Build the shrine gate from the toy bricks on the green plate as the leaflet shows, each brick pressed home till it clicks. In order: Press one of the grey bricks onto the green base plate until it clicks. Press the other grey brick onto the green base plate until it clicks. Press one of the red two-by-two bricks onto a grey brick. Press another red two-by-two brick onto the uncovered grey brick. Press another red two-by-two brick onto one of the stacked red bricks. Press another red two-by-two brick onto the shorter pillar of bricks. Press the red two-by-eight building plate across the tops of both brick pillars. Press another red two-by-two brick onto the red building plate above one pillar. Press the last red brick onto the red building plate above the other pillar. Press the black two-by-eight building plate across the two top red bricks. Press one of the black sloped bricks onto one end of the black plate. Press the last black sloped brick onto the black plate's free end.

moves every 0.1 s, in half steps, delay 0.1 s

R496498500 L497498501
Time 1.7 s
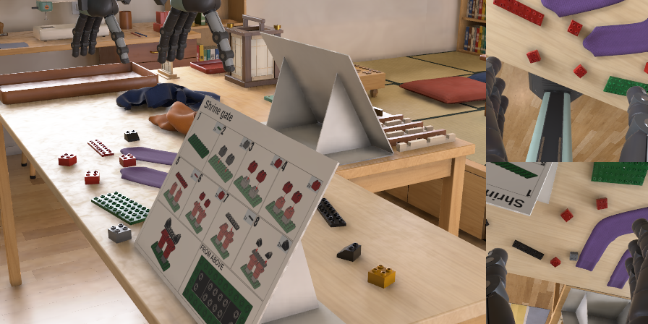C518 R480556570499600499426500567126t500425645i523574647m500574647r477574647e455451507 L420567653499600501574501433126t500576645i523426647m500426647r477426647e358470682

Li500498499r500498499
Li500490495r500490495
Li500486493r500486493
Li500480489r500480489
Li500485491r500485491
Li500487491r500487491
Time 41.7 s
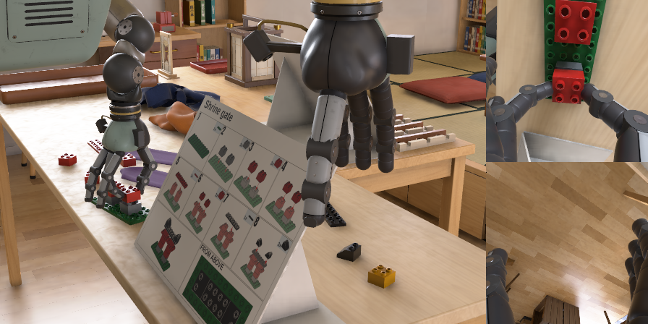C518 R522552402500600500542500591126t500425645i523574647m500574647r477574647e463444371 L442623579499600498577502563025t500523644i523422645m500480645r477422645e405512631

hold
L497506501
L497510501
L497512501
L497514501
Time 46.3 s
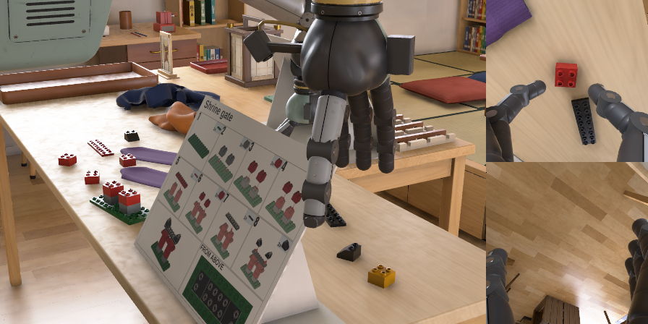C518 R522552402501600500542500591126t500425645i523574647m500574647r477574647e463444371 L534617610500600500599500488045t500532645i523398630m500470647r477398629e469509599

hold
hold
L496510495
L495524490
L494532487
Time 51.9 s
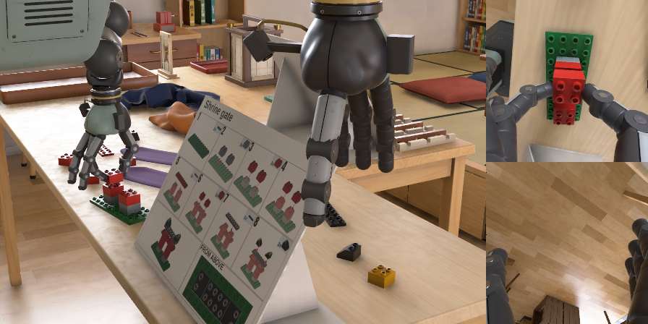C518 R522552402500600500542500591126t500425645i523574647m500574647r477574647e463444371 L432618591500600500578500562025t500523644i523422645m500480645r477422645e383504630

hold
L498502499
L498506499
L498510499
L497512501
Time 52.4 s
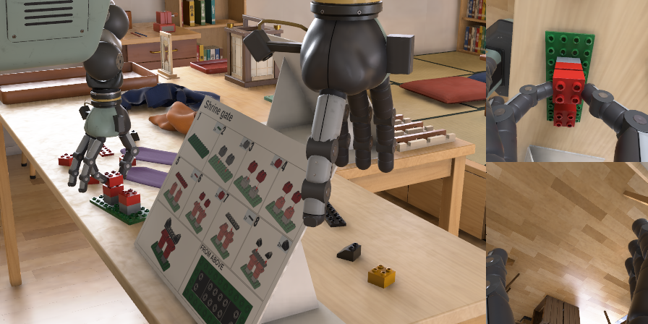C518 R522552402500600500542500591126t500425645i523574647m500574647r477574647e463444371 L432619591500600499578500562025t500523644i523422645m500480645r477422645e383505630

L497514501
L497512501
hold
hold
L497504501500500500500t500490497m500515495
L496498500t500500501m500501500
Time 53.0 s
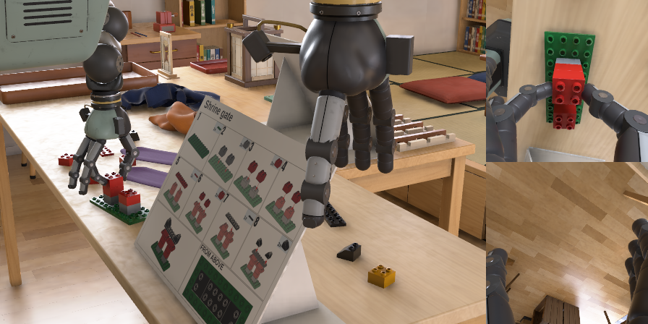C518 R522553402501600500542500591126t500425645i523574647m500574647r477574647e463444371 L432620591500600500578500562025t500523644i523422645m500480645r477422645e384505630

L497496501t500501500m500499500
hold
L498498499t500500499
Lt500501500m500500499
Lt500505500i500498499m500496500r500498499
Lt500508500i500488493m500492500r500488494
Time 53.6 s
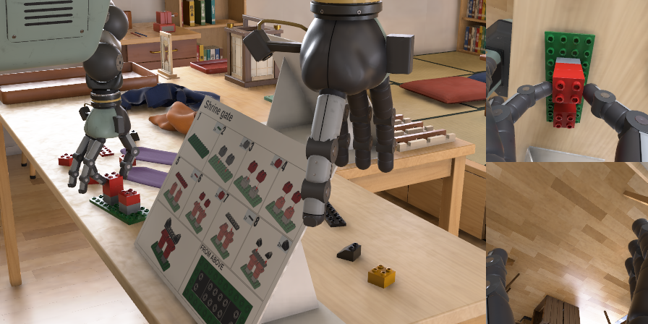C518 R522552402500600500542500591126t500425645i523574647m500574647r477574647e463444371 L432619591500600500578500562030t500526644i523422645m500477645r477422645e383505630

Li500483491m500492501r500486492
Lt500504500i500484490m500495501r500486492
L498498499i500487491r500487491
L497492501i500495496r500489492
L496484502i500496497r500492494
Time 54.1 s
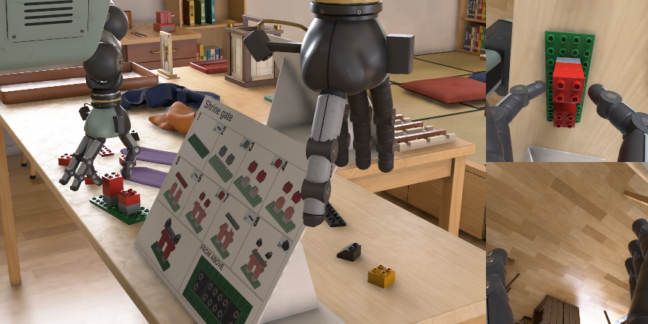C518 R522552402500600500542500591126t500425645i523574647m500574647r477574647e463444371 L432619591500600500578500562045t500532644i523404635m500470646r477404634e383505630

L493476507500496500500i500496496
L486472517500492500500i500496496
L477474535500488500500r500499498
L465482554500486500500
L455492578501484498500r500497497
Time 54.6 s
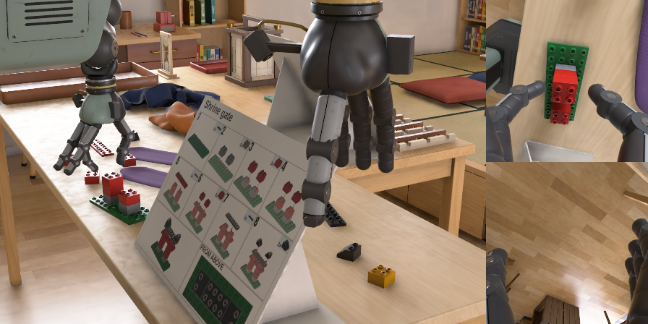C518 R522552402500600500542500591126t500425645i523574647m500574647r477574647e463444371 L428613597500600499574500568045t500532644i523401633m500470646r477400631e375501628

L444502597501482498500
L440508601500482500500r500496496
L440508601502482501500r500496496e447488468
L438508603502482501500e455492474
L440508601500482500500e468496479
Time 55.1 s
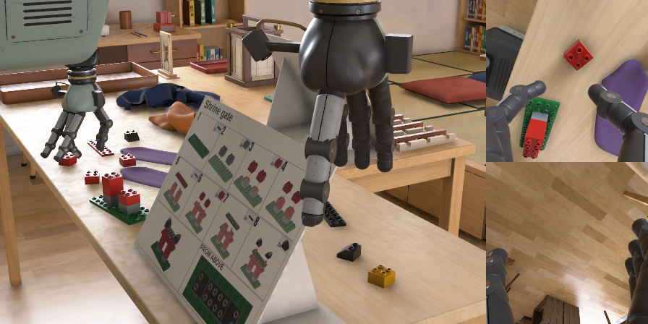C518 R522552402501600500542500591126t500425645i523574647m500574647r477574647e463444371 L412614623500600500561500579045t500532644i523401633m500470646r477400632e356496620

L440508601500482500500e481498485
L440508601502482501500
L440508601502482501500
L442508598500482500500
L456504576501482498500
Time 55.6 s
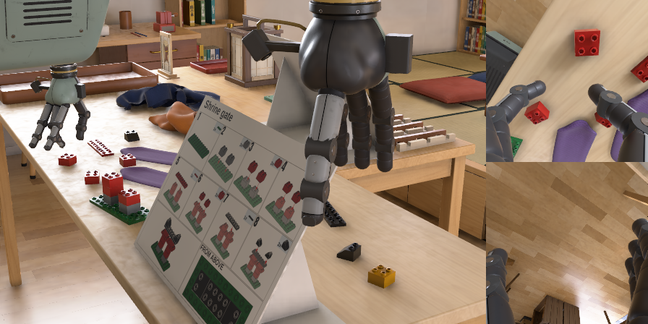C518 R522552402501600500542500591126t500425645i523574647m500574647r477574647e463444371 L395617651500600499547501588045t500532644i523401633m500470646r477400632e352495617

L471502548503484499500
L478502531502488501500
L486500517502492501500
L495500508
hold
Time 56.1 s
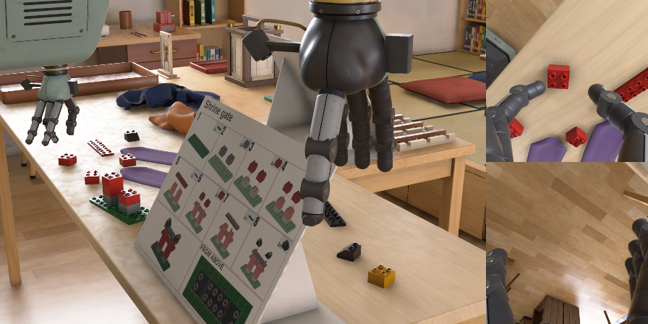C518 R522552402501600500542500591126t500425645i523574647m500574647r477574647e463444371 L389618662500600500536500593045t500532644i523401633m500470646r477400632e354495619

hold
L499498497
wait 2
L499498497
hold
L501498498
hold
L499498497
hold
L502504494
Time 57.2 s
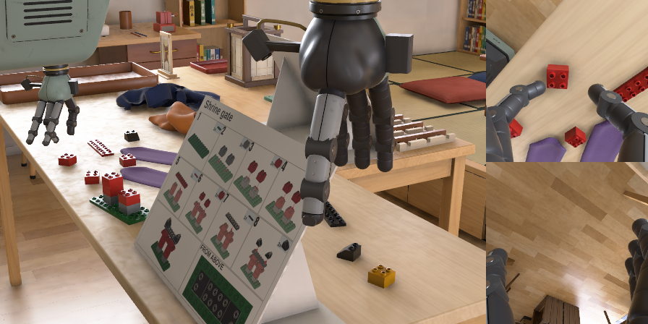C518 R522552402501600500542500591126t500425645i523574647m500574647r477574647e463444371 L389618662500600500536500593045t500532644i523401633m500470646r477400632e354495619

L505516489
L508526484
L511534479
L509538482t500497500m500502500r500497497
L505536489t500496500i500497497m500507499r500498498
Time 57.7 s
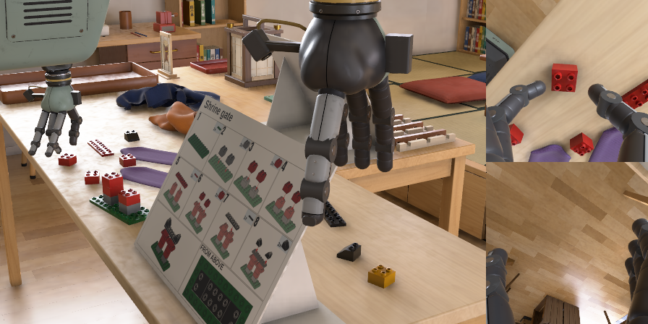C518 R522552402501600500542500591126t500425645i523574647m500574647r477574647e463444371 L391624658500600500536500593045t500532644i523401633m500470646r477400632e357496621

L502528494t500500501i500496496m500501500r500497497
L499520497t500498500m500503500r500497497
L499512497t500497499i500496496m500505499r500497497
Lt500489498i500498499m500516496r500499499
Lt500498500i500496496m500500501r500496497
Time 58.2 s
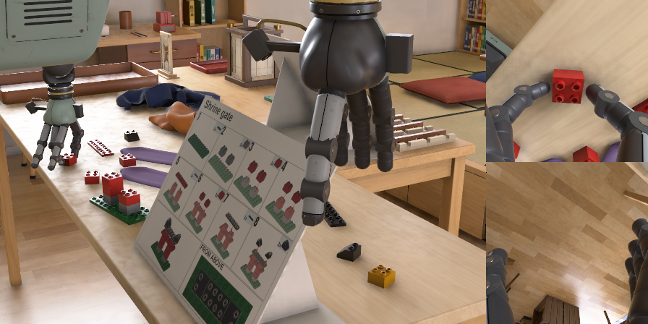C518 R522552402501600500542500591126t500425645i523574647m500574647r477574647e463444371 L392631658500600500536500593035t500529644i523402633m500476646r477401633e362499623

Lt500497500i500496497m500503500r500496497
Lt500490498i500501500m500514496r500499499
Lt500481494i500506505m500528488r500504503
Lt500480493m500528487r500507506
Lt500479492i500506505m500528487r500506505
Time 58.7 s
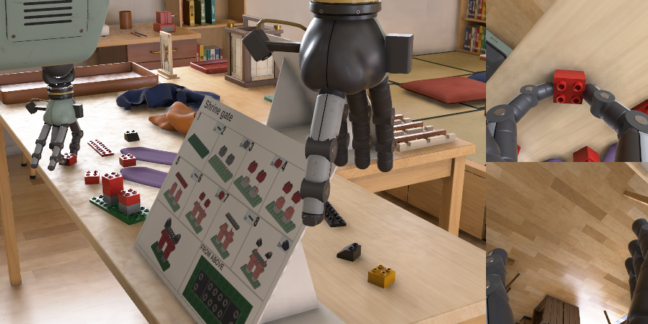C518 R522552402501600500542500591126t500425645i523574647m500574647r477574647e463444371 L392631658500600500536500593026t500524644i523403633m500481645r477404635e362499623

Li500507505r500505503
Li500507505
Li500507504r500502501
Lt500480493i500507504r500499499
hold
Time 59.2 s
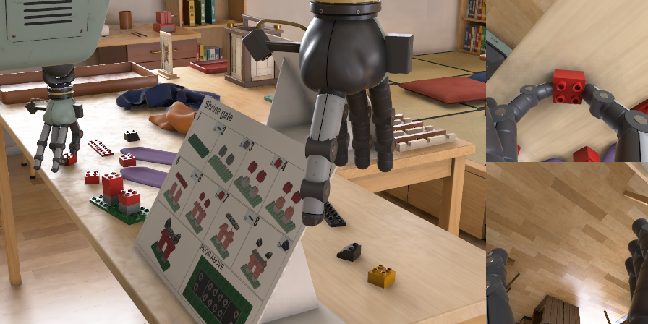C518 R522552402501600500542500591126t500425645i523574647m500574647r477574647e463444371 L392631658500600500536500593025t500524644i523412640m500481645r477414642e362499623

L500490496i500506503
L503480492500502500500
L508472484500504500500i500505502m500529487r500496497
L516468472500506500500i500504502
L529466452500508500500
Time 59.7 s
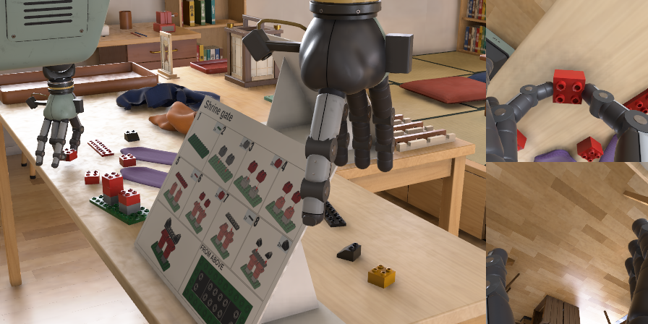C518 R522552402501600500542500591126t500425645i523574647m500574647r477574647e463444371 L393626655500600500538500592025t500524644i523420644m500481645r477416643e359497622

L540466433500512500500
L546468420500514500500
L551470414498514499500
L553472410497514501500
L554470409499514502500
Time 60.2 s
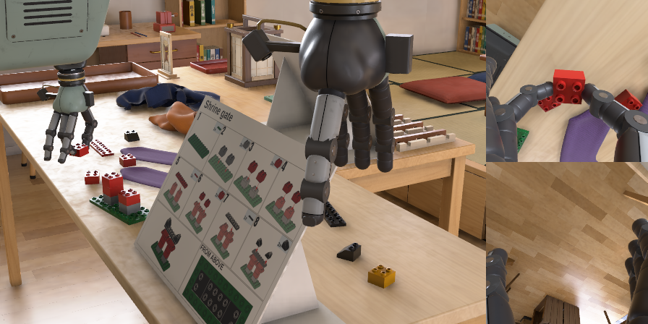C518 R522552402501600500542500591126t500425645i523574647m500574647r477574647e463444371 L405618636500600500549500587025t500523644i523422645m500480645r477416643e354495619

L556470410500514500500
L553472413498514499500
L553472410498514499500
L553472410498514499500
L554476409500514500500
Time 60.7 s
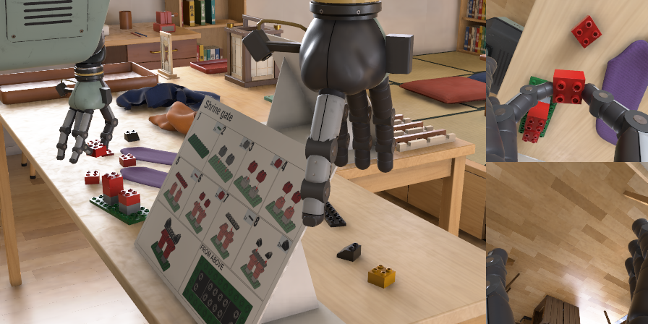C518 R522552402501600500542500591126t500425645i523574647m500574647r477574647e463444371 L421610611500600500560500580025t500523644i523422645m500480645r477416643e359496622

L553480410499512502500
L554486409497512501500e600520533
L553494410498514499500
L549512417500514500500
L539532428499514502500
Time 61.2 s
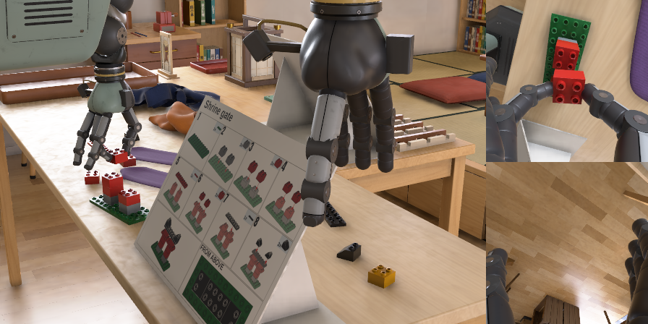C518 R522552402501600500542500591126t500425645i523574647m500574647r477574647e463444371 L437607587501600499570500572025t500523644i523422645m500480645r477416643e383502631

L526538455498514499500
L511534479498512499500
L500526493498508499500
L497518498500506500500
L497512501
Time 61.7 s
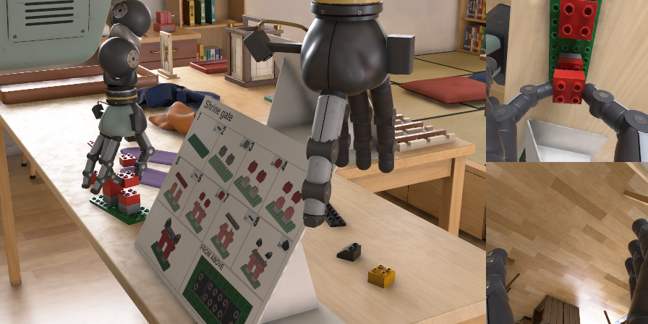C518 R522552402501600500542500591126t500425645i523574647m500574647r477574647e463444371 L442616579500600499577501564025t500523644i523422645m500480645r477416643e400510631

L500508500
hold
hold
hold
hold
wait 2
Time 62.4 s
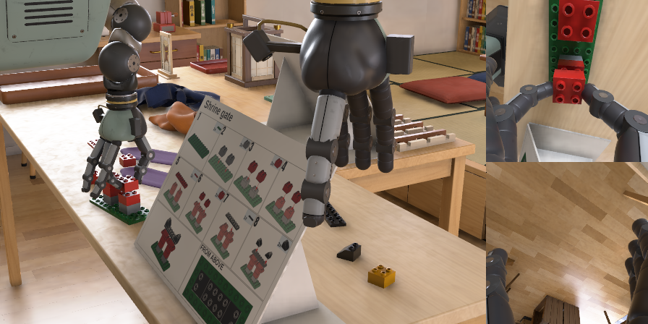C518 R522552402500600500542500591126t500425645i523574647m500574647r477574647e463444371 L442617579500600499578501563025t500523644i523422645m500480645r477416643e401511631

L497500501
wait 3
L499500502501500498500
L501502503
L501504503
L500504500
L498504499
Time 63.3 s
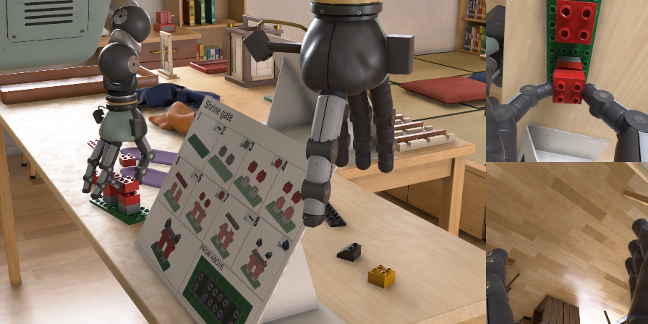C518 R522552402500600500542500591126t500425645i523574647m500574647r477574647e463444371 L442618579500600499578500563025t500523644i523422645m500480645r477416643e401511631

L498504499
hold
L499502502
L499506502
L497510501
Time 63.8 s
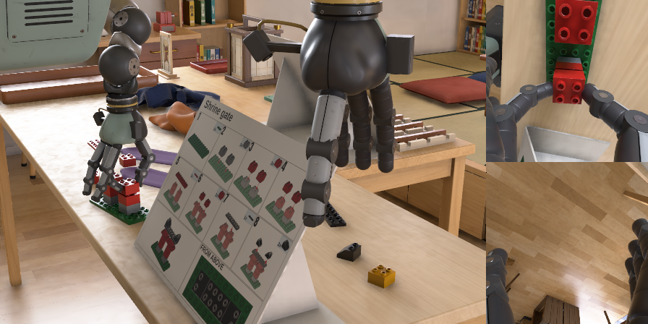C518 R522552402500600500542500591126t500425645i523574647m500574647r477574647e463444371 L442619579500600499578500563025t500523644i523422645m500480645r477416643e401512631

L497514501
L497516501
hold
L497510501
hold
hold
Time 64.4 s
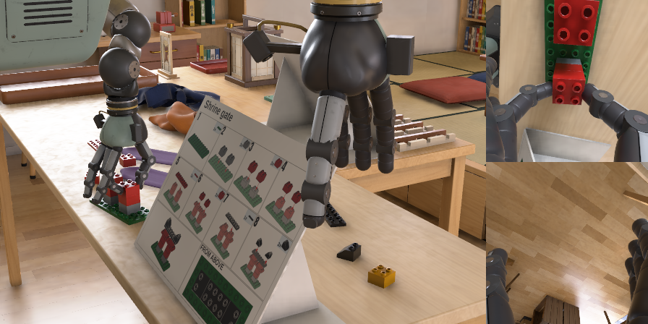C518 R522553402500600500542500591126t500425645i523574647m500574647r477574647e463444371 L442620579500600499578500563025t500523644i523422645m500480645r477416643e401512631

L497504501t500490497m500515495r500497498e506496502
L497498501t500500501m500501500r500499500
L497498501t500501500m500499500
L497498501
L498498499t500501499
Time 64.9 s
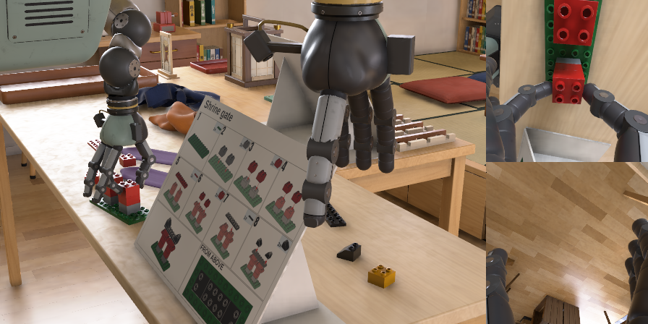C518 R522553402500600500542500591126t500425645i523574647m500574647r477574647e463444371 L442620579500600499578500563029t500525645i523422645m500478646r477416643e402511631

L498498499i500498499m500499500
Lt500505500i500494497m500494500r500496497
Lt500508500i500486492m500491500r500489493
Lt500507501i500486492
Lt500504501i500487491m500496501r500489492
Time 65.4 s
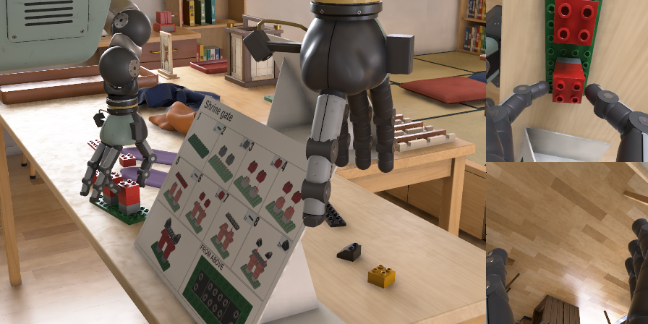C518 R522552402501600500542500591126t500425645i523574647m500574647r477574647e463444371 L442620579500600499578500563040t500530644i523414641m500472646r477410639e402511631

Li500489492r500492494
Lt500506502m500494502
Lt500520504i500494496m500480503r500496496
Lt500534502i500496497m500467502r500497497
Lt500534500m500465499r500497497
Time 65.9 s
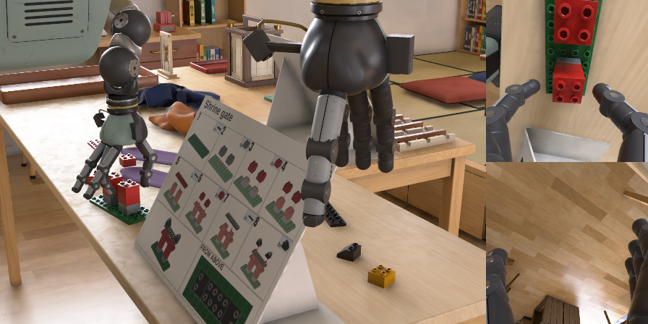C518 R522552402500600500542500591126t500425645i523574647m500574647r477574647e463444371 L442620579500600499578500563066t500542648i523399631m500458649r477401632e402511631

Lt500528497m500474497
Lt500516496
Lt500508497
Lt500504498
L498498499t500501499m500501499
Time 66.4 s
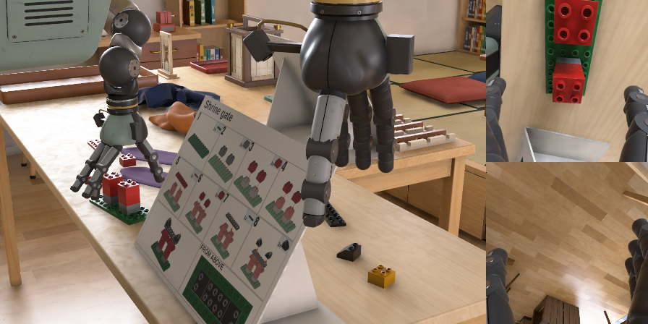C518 R522552402500600500542500591126t500425645i523574647m500574647r477574647e463444371 L442620579500600499578500563126t500573646i523398629m500426647r477398629e402511631

L497492501t500497499m500505499
L498484503t500493500m500508500
L495476511t500490500m500510500
L491472521500502500500t500489500m500510500
L484476540500504500500t500491500m500511500
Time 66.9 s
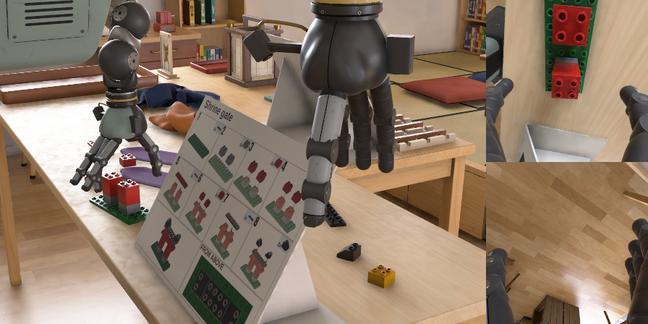C518 R522552402500600500542500591126t500425645i523574647m500574647r477574647e463444371 L442616581500600499578500563112t500566645i523398629m500436647r477398629e400509631

L478484560500504500500t500493500m500511500
L470494583500504500500t500494500m500511500
L465504599500504500500t500494500m500511500
L463508605501504498500t500493499m500511496
L462510607501504498500t500492499m500511491
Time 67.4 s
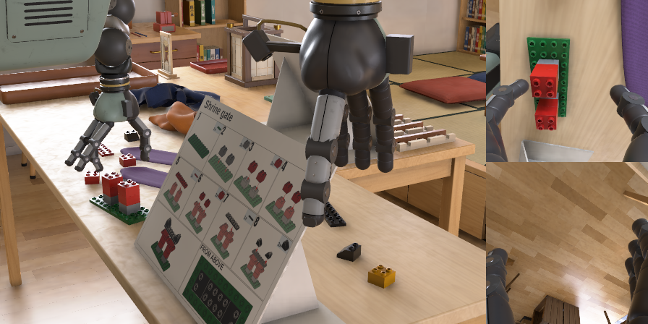C518 R522552402501600500542500591126t500425645i523574647m500574647r477574647e463444371 L434614602500600499580501560086t500556646i523398629m500453647r477398629e380502630

L462510607502506501500t500492499m500511487
L464510608t500492498m500510487
L465510603501504498500t500491495m500504493
L463510605501504498500t500491492m500503496
L462510607503504499500t500490489
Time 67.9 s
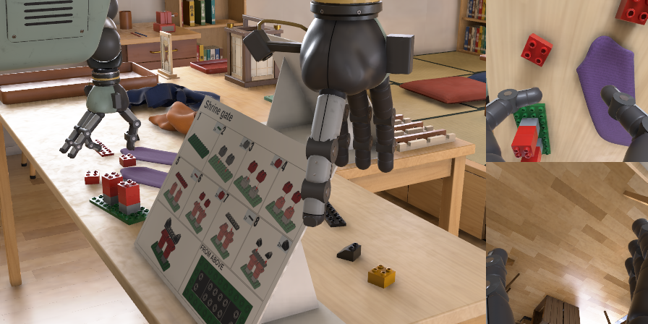C518 R522552402500600500542500591126t500425645i523574647m500574647r477574647e463444371 L424617631500600499583500556059t500544643i523398629m500468632r477398629e367499626

L463510605502506501500t500490488
L463510605t500497494
L465510603501504498500t500499496
L465510603501504498500t500499498
L463510605502504501500t500498500m500501500e537506512
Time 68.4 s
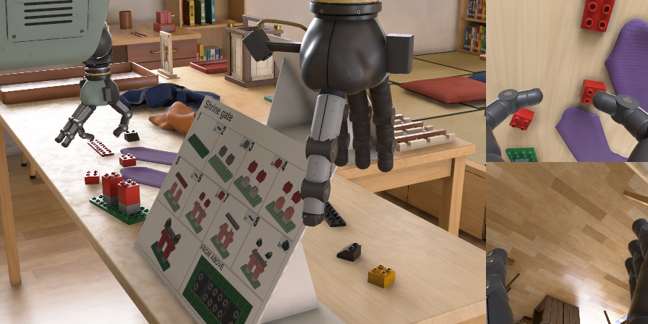C518 R522552402501600500542500591126t500425645i523574647m500574647r477574647e463444371 L414620660501600499585500553048t500534630i523398629m500469631r477398629e368499626

L466510602502504501500t500499503m500505499r500501501
L467506600503504499500t500501501m500501500r500499500
L468508579502504501500t500500499m500502500
L480504554502504501500t500499498m500498501
L487502532m500498500
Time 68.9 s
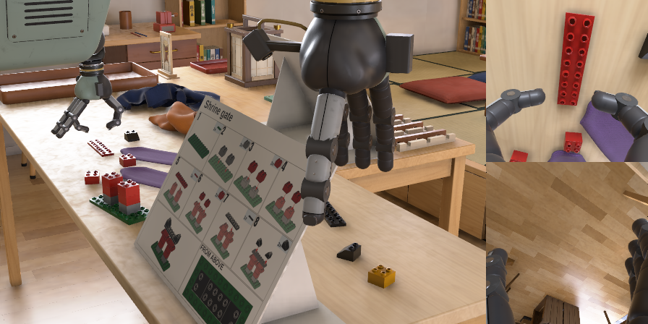C518 R522552402501600500542500591126t500425645i523574647m500574647r477574647e463444371 L405623686500600499587500549044t500533630i523398629m500471630r477398629e381504630

L491500521503502499500
L495498508
L499498502r500498498
hold
hold
hold
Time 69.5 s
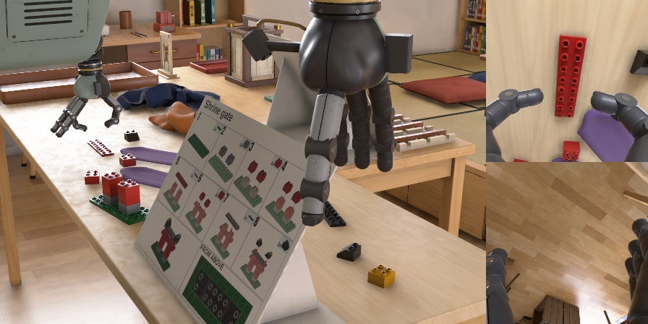C518 R522552402501600500542500591126t500425645i523574647m500574647r477574647e463444371 L404623690501600500588499548045t500533629i523398629m500469630r477399631e386506631

hold
hold
L499496497
hold
L499498497
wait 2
L503510492
L505524489
